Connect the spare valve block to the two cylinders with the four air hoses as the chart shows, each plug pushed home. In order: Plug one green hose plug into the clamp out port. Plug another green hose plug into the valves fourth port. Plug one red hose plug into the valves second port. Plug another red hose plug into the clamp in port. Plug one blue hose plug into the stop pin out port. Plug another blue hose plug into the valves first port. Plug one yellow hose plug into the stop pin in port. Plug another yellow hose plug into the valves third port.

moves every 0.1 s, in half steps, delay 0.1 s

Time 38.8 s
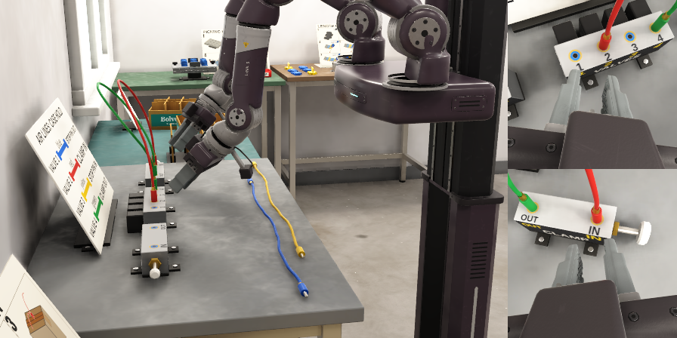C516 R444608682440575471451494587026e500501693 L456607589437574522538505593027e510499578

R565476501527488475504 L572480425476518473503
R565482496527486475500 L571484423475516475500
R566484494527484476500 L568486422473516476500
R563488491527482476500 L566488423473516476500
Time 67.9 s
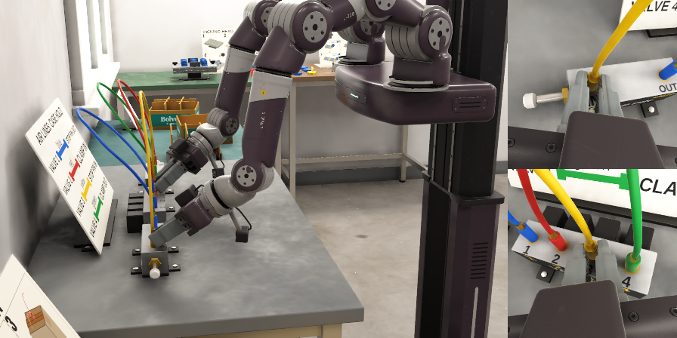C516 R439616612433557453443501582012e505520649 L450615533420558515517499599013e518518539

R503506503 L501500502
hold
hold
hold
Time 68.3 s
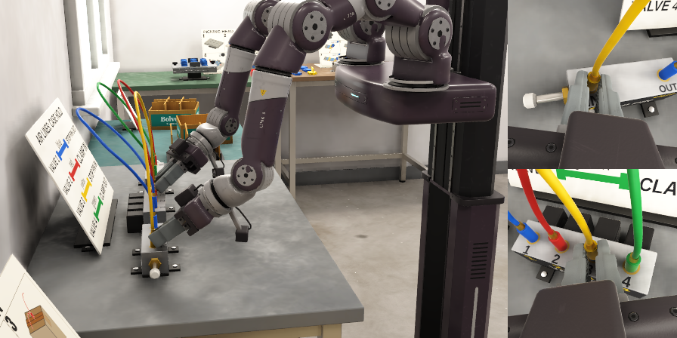C516 R439616612433557453443500582012e505520649 L450615533420559514517499599013e518518539

hold
hold
hold
hold
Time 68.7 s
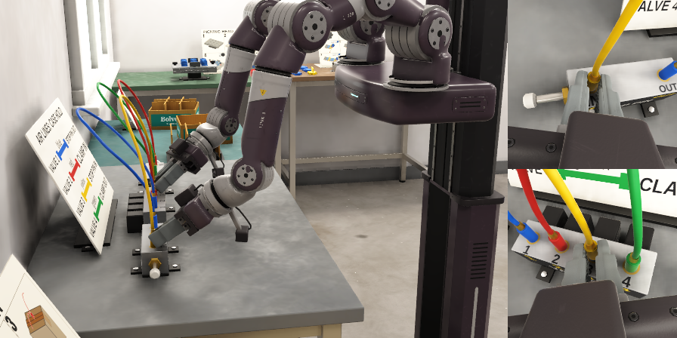C516 R439616612433557453443500582012e505520649 L450615533420559514517499599013e518518539

hold
hold
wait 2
R503494503 L501500502499500498514
R503482503
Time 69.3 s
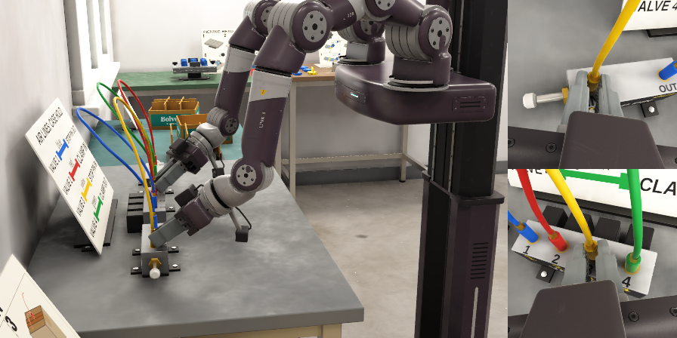C516 R439616612433557453443500582012e505520649 L450615533420559515517499599013e518518539

R503472503
R503468503 L503496503
R503478503
hold
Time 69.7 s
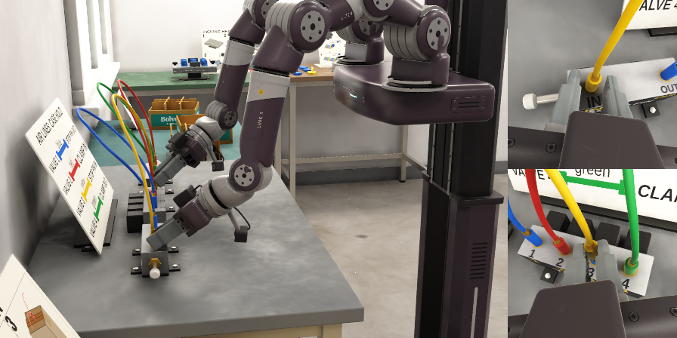C516 R439611612434559454443500582012e506515649 L449616533421559514517499599027e518517539

hold
hold
hold
hold
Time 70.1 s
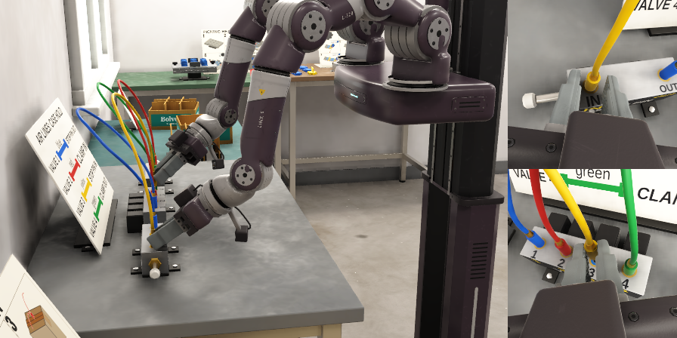C516 R439611612433558454443500582012e506514650 L449616533421559514517499599027e518518539

L503496503
L504496505
hold
hold
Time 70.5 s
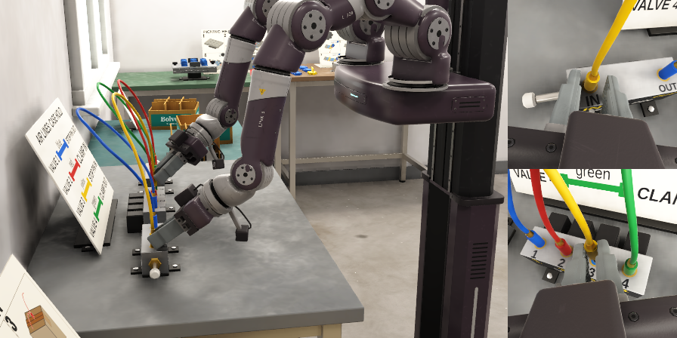C516 R439611612433558454443500582012e506514650 L450616533421559514517499599027e518517539

hold
R503502501
R502504499
R500504500
R501504502
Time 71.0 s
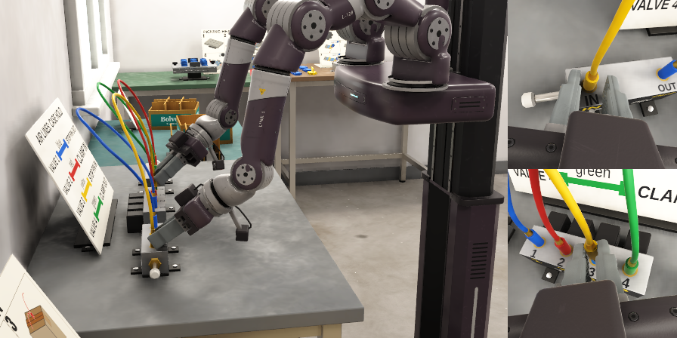C516 R439611612433558454443500582012e506515649 L450616533421559514517499599027e518517539

R501506502
R501508502
R503510501
R503510503
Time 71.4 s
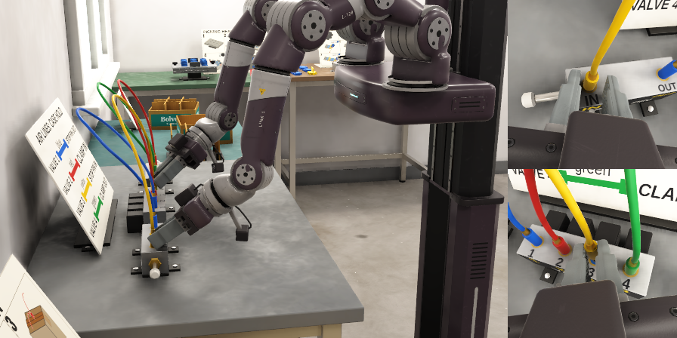C516 R439613612433558454443500582012e505517649 L450616533421559514517499599027e518517539

hold
hold
hold
R503512501
